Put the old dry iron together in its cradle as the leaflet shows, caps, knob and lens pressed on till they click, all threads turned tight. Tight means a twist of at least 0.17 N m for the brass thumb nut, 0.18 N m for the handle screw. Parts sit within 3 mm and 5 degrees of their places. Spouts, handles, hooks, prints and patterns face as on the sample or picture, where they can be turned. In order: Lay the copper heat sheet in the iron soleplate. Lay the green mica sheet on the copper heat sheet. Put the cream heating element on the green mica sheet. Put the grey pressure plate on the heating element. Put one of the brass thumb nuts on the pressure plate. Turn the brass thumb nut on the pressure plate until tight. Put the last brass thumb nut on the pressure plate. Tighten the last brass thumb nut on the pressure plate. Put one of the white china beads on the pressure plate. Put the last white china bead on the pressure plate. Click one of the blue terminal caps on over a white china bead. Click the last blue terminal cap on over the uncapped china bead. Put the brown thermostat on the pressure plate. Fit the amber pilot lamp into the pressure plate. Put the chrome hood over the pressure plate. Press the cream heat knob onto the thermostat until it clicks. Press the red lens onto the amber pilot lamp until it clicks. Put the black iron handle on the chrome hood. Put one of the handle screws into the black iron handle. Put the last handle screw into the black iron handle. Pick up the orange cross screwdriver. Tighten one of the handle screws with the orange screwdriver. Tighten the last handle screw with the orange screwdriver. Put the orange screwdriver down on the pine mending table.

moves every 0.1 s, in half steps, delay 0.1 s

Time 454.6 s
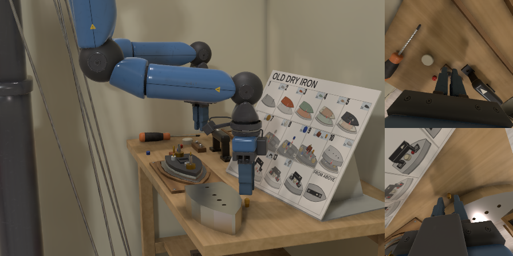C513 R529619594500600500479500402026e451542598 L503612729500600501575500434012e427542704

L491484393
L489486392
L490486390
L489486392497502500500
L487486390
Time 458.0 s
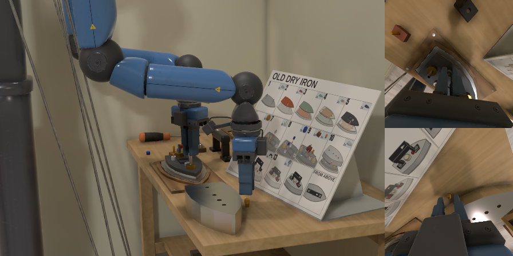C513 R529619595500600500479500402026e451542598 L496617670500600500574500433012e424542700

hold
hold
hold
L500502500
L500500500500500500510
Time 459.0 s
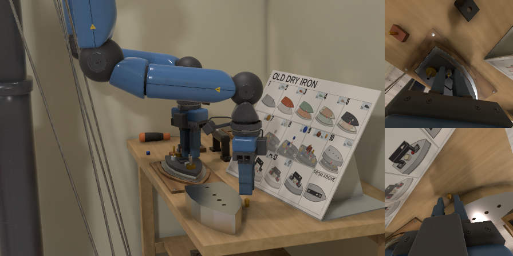C513 R529619594500600500479500402026e451542598 L496618670500600500574500433022e424542700

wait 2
L500484500
L499468504
L495452524
L491444548500502500504
L487460578
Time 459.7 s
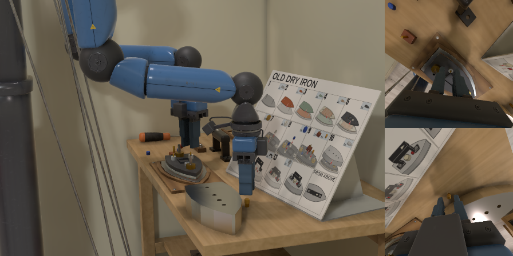C513 R529619594500600500479500402026e451542598 L496608676500600500574499432022e420542702

L484486601
L484508608502502501500
L484520608
L482528607500502500500
L482534604
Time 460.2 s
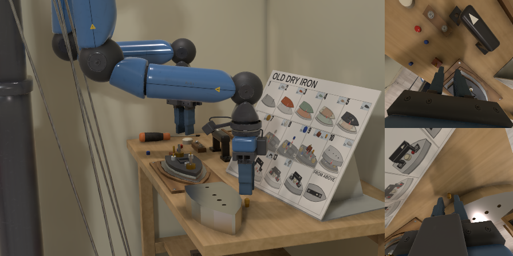C513 R529619595500600500479500402026e451542598 L492609701500600499573500432026e413542702

L481538596503502500500
L481540581
L484538548
L487530518
L492516504
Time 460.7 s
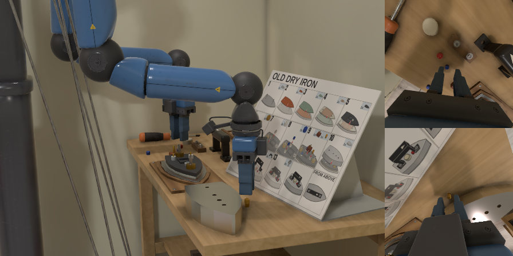C513 R529619595500600500479500402026e451542598 L487619721500600500572500431026e412542700

hold
L500502500
hold
hold
hold
hold
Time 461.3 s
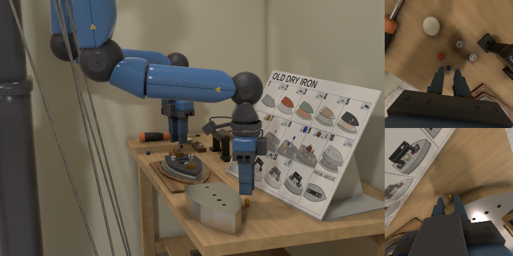C513 R529619595500600500479500402026e451542598 L487620721500600500572500431026e412542700

L500504500
L500510500
L500520500
L500526500
L500522500
L500514500
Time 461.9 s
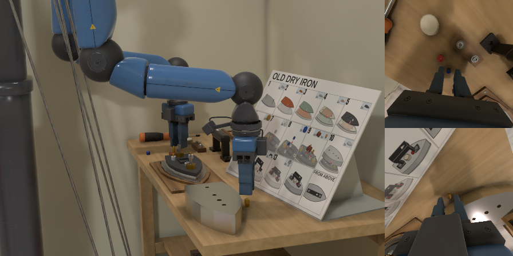C513 R529619594500600500479500402026e451542598 L487625721500600500572500431026e413542700

hold
hold
L500500500500500500474
hold
hold
hold
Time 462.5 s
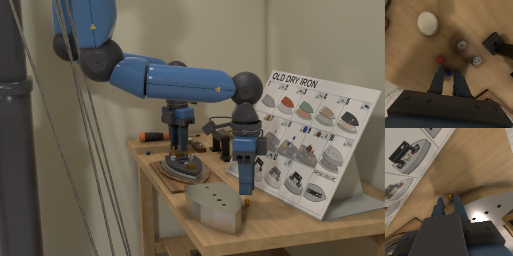C513 R529619594500600500479500402026e451542598 L487627721500600500572500431019e414542700

hold
hold
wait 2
L500486500
L502474494
L507464470
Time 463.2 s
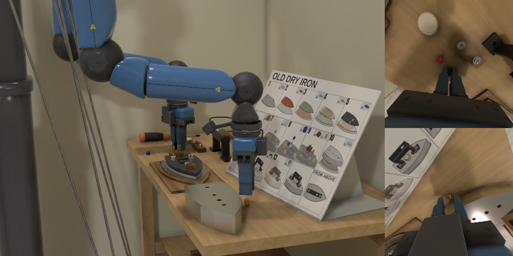C513 R529619595500600500479500402026e451542598 L487625721500600500572500431011e413542700

L510460443
L516460422
L520462410499498502500
L522464404
L522468401498498499500
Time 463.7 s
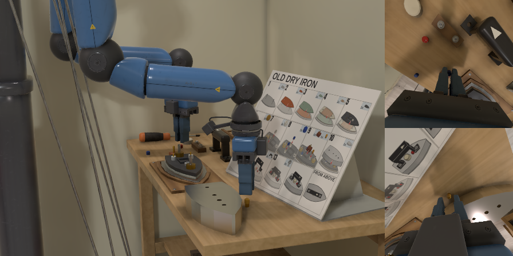C513 R529619594500600500479500402026e451542598 L490615705500600501573501431011e412542702

L522470401498498499500
L522472401497498500500
L517480408
L513488420
L505502446
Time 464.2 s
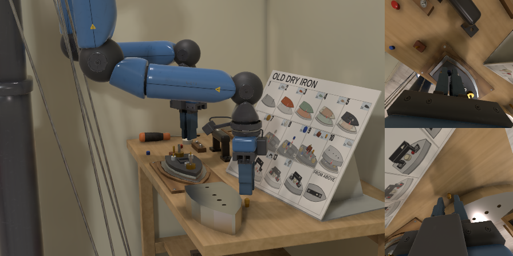C513 R529619595500600500479500402026e451542598 L496607678500600500574500432011e420542702

L499512474
L497510490
L500502497500498500500
hold
L500500500500500500500
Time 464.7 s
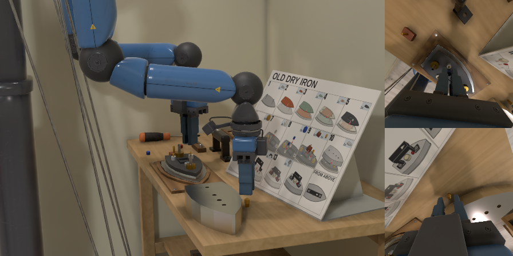C513 R529619595500600500479500402026e451542598 L496609670500600500574500433011e423542701

hold
hold
hold
L500510500
L502518501
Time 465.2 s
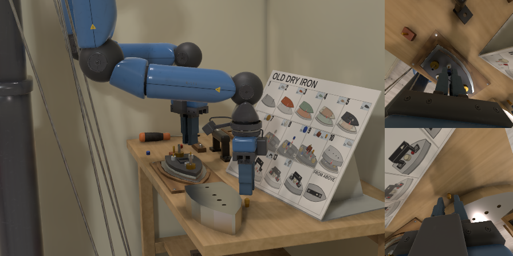C513 R529619594500600500479500402026e451542598 L496610670500600500574500433011e423542700

L502518501
L500516500
L500512500
L500508500
L500506500
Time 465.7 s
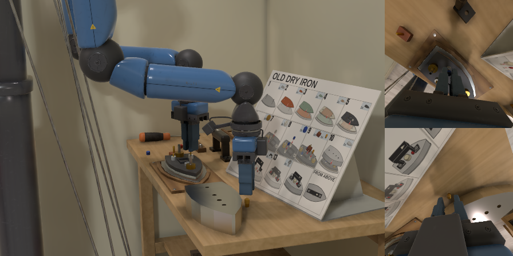C513 R529619594500600500479500402026e451542598 L497613670500600500574500433011e423542700

L500506500
hold
hold
hold
L500506500
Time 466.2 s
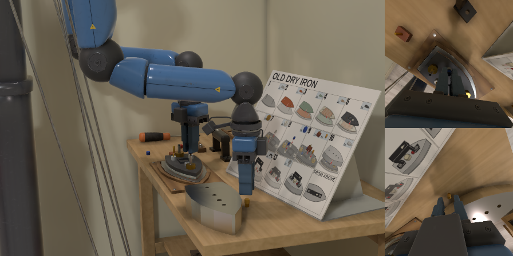C513 R529619595500600500479500402026e451542598 L496615670500600500574500433011e424542700

L500514500
L500516500
L500520500
hold
hold
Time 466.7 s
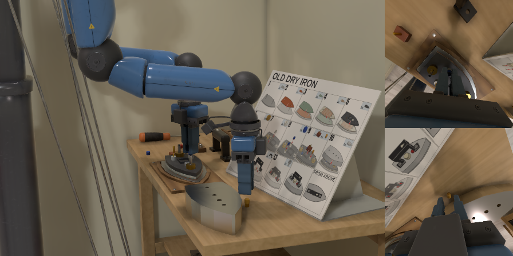C513 R528619595500600500479500402026e451542598 L496615670500600500574500433011e424542700

hold
hold
L500520500
hold
R503500500
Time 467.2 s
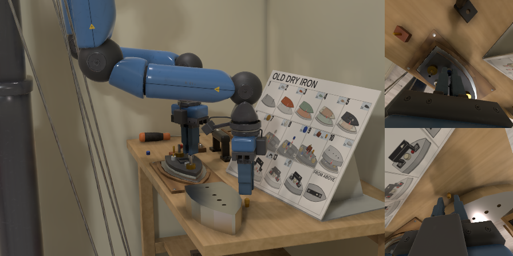C513 R528619595500600500479500402026e451542598 L496616671500600500574500433011e424542700

hold
hold
L500510500
L500500500
L500496500
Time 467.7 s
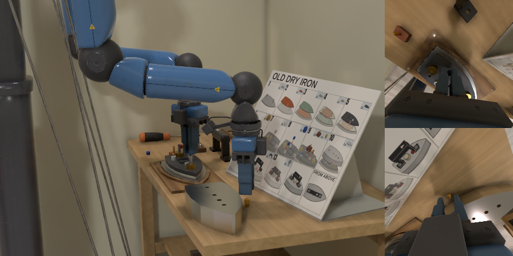C513 R529619594500600500479500402026e451543598 L496616671500600500574500433011e424542700

L500494500
hold
hold
hold
hold
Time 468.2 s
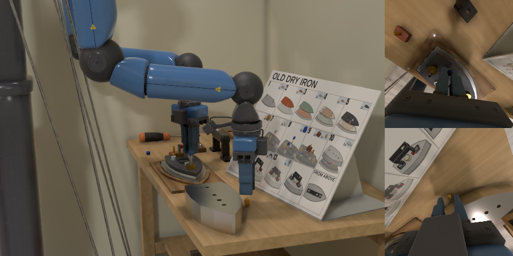C513 R529619594500600500479500402026e451543598 L496616671500600500574500433011e423542700

L501496498
L500498500500500500511
L500500500
hold
hold
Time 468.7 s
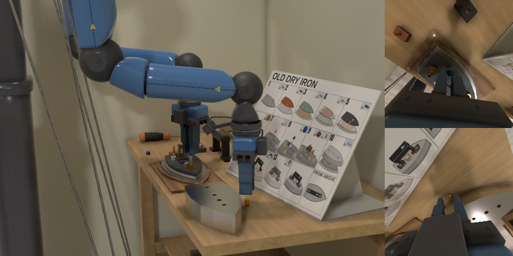C513 R529619594500600500479500402026e451542598 L497616671500600500574500433021e424542700

hold
hold
L498500499
L498498499
L499484502
L495470506
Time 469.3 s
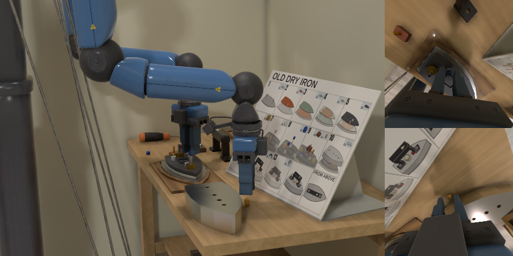C513 R529619594500600500479500402026e451542598 L496615670500600500574500433022e423542700

L480462530
L464462555500502500504
L448474576
L438492589
L435504594
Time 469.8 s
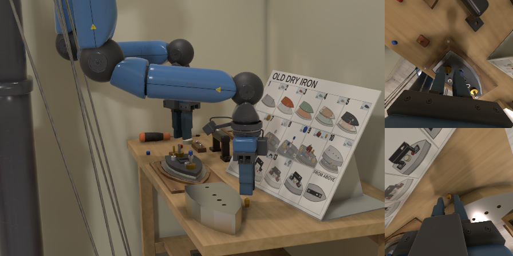C513 R529619594500600500479500402026e451542598 L487607684500600499573500432024e408542704

L437510593
L439516592502502501500
L437524588
L441538576503502500500
L449548562
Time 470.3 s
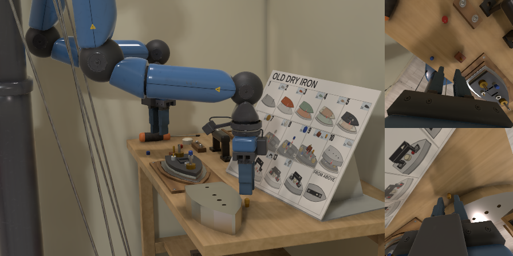C513 R529619594500600500479500402026e451542598 L472610706499600499573500432026e393539699

L466546535
L484538511
L494522501
L498506499500500500500
L500500500
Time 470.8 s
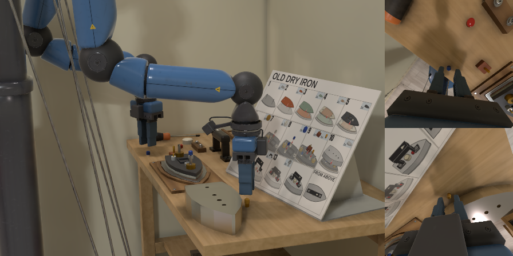C513 R529619594500600500479500402026e451542598 L464620715500600500573500431026e391537693

hold
hold
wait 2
L500506500
L500512500
L498520499
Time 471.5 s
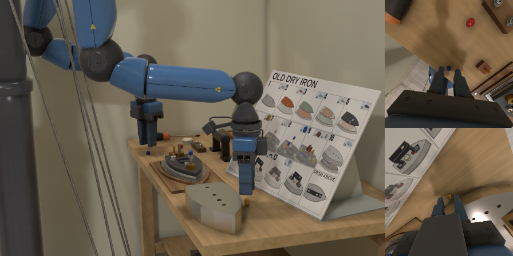C513 R529619594500600500479500402026e451542598 L464621715500600500573500431026e391537693

L498526499
L500522500
L502514501
hold
hold
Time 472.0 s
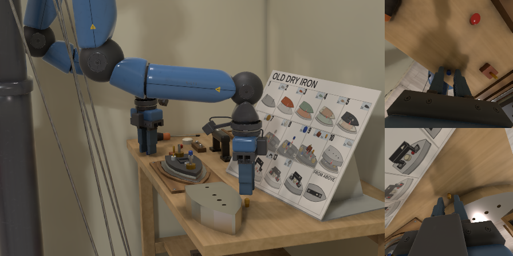C513 R529619594500600500479500402026e451542598 L464626715500600500573500431026e393538694

L498500499500500500474
hold
hold
hold
hold
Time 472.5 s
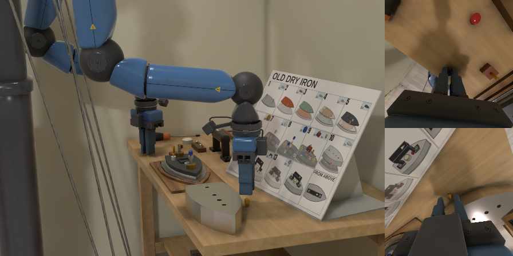C513 R529619594500600500479500402026e451542598 L464627714500600500573500431011e392538694

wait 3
L500486500
L504472495
L514464471500502500500
L525460446500504500500
L534460428500504500500
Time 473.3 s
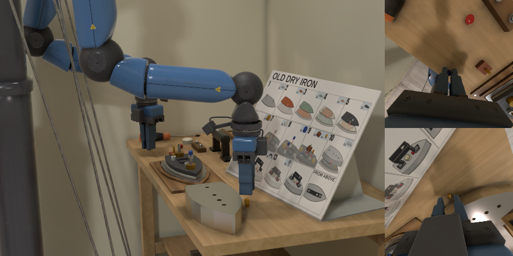C513 R529619594500600500479500402026e451542598 L465622712500600500572500431011e391538696

L541462416
L546466409497504500500
L547468408497506500500
L545468406
L543472407499504502500
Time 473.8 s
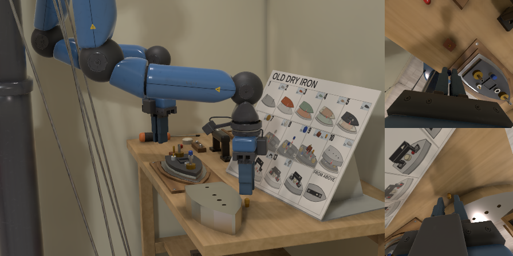C513 R529619595500600500479500402026e451542598 L476611689500600500569500428011e399540707

L538480413499504502500
L531488426500504500500
L517500450498502499500
L504512475
L499510492
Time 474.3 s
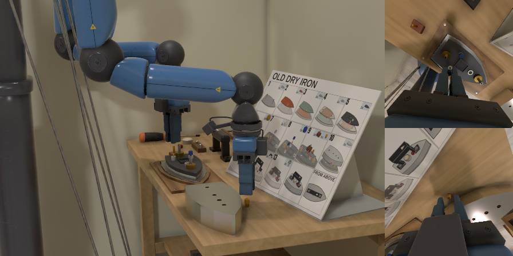C513 R529619594500600500479500402026e451542598 L485607668500600501567500426011e414542705

L498502499
hold
L500500500
hold
hold
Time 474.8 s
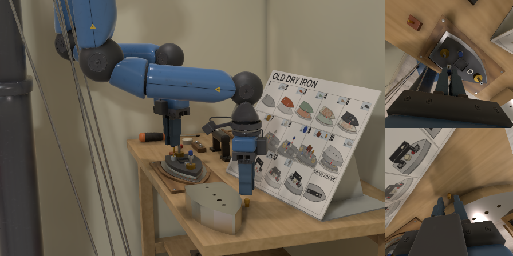C513 R529619594500600500479500402026e451542598 L485609667500600500567500426011e414542705

hold
L500510500
L500518500
L500518500
L500516500
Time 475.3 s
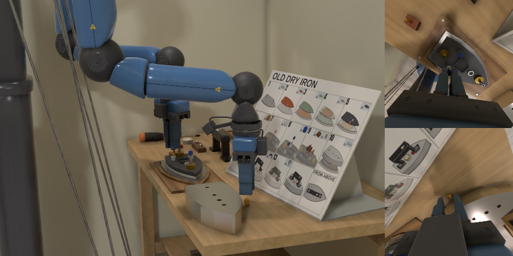C513 R529619594500600500479500402026e451542598 L485611667500600500567500426011e415542704

L500512500
L500508500
L500506500
L500506500
hold
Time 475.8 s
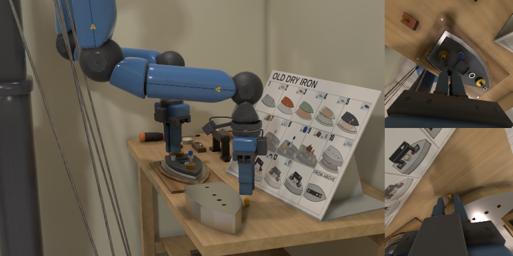C513 R529619594500600500479500402026e451542598 L485614667500600500567500426011e415542704

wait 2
L500504500
L500502500
hold
L502502501
hold
L499502502
L498502503
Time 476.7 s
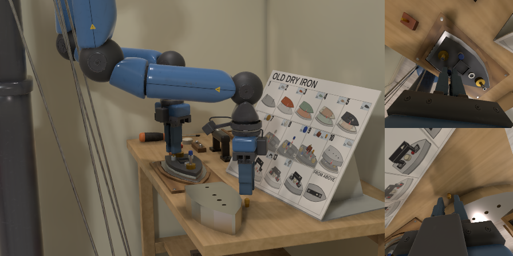C513 R529619594500600500479500402026e451542598 L485614667500600500567500426011e415542704

L496502502
L496502499
hold
L498502499
hold
L500504500
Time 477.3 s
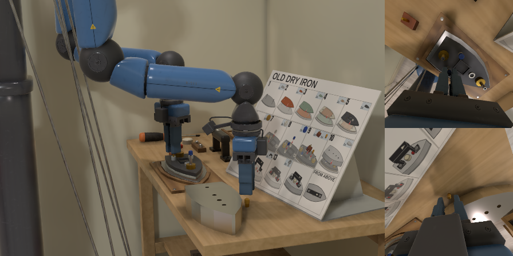C513 R529619595500600500479500402026e451542598 L485614667500600500567500426011e415542704

L500506500
hold
hold
L502504501
L503502500
L503502502
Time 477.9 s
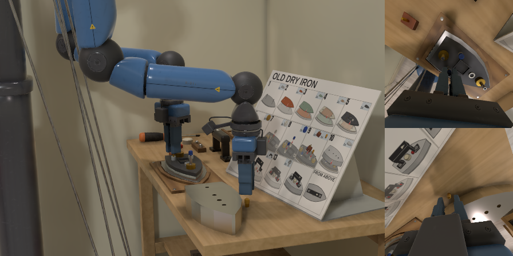C513 R529619594500600500479500402026e451542598 L485614667500600500567500426011e415542704

hold
L498502503
L495502504
hold
L494502501
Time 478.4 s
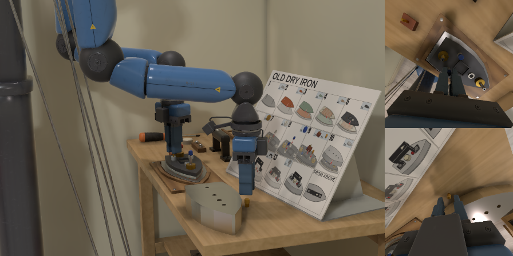C513 R529619594500600500479500402026e451542598 L485614667500600500567499426011e415542704

L494502498
hold
L498500496
L499500494
L501500496
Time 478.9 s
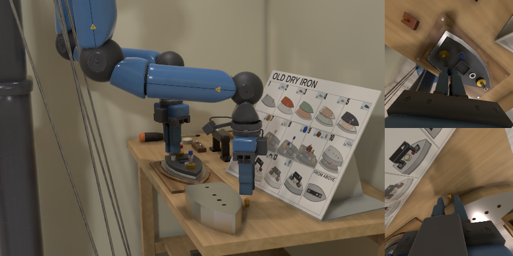C513 R529619595500600500479500402026e451542598 L485614667500600500567500426011e415542704

L502500497
L504500498
hold
L503502500
L500504500
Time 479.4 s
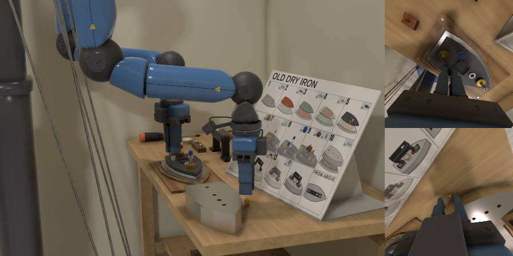C513 R529619594500600500479500402026e451542598 L485614667500600500567500426011e415542704

L500506500
hold
hold
hold
L501506498
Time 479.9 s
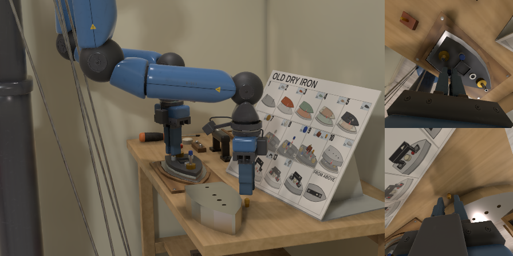C513 R529619594500600500479500402026e451542598 L485615667500600500567500426011e415542704

L501512498
L501514498
L500520500
L500522500
hold
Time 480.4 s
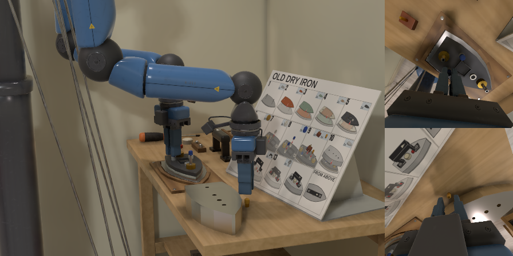C513 R528619595500600500479500402026e451542598 L485616667500600500567500426011e416542704

hold
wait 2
L498510499
L498502499
L498498499
L500494497
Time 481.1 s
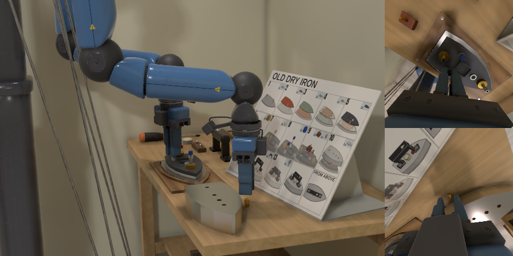C513 R529619595500600500479500402026e451543598 L485616667500600500567500426011e415543704

hold
hold
L501494498
hold
hold
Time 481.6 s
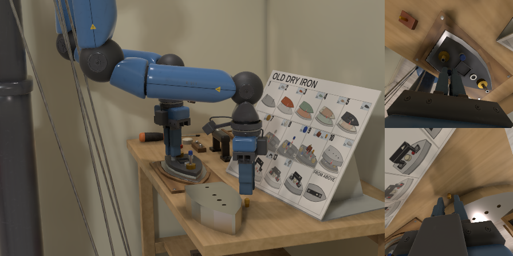C513 R529619595500600500479500402026e451543598 L485616667500600500567500426011e415542704

L500498500
L500500500500500500511
hold
hold
hold
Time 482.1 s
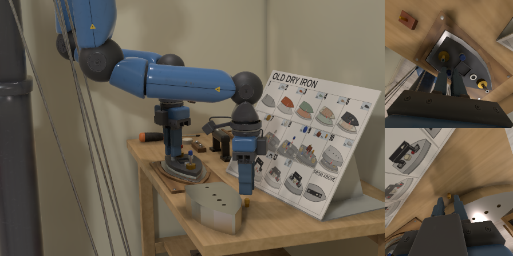C513 R529619594500600500479500402026e451542598 L485616667500600500567500426021e415542704

hold
hold
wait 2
L497500500
hold
hold
